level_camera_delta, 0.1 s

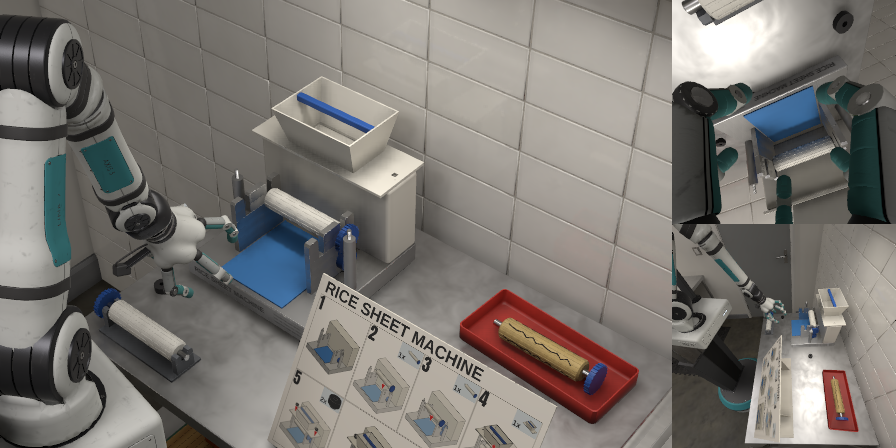R -259 1259 1405, 30 85 44, 38 -53 76, 105, tips 0 -61 147, 58 -19 147, 36 49 146, -36 49 147, -58 -19 146. Base. Camera 1438, -2 65 76, 100 3 0

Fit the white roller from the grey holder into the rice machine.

R448522484491485493500t500499500i501500500m500501500r500500500l500500500 B500500500
